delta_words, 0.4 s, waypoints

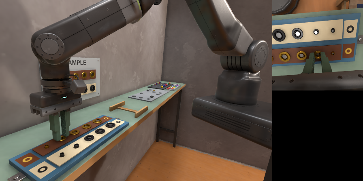R -196 208 353, 0 100 0, -46 1 -89, 15. Base. Camera 244, 1 22 98, 100 -5 0

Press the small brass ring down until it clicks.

R down 4 near 1 tipaway 0 B500500500
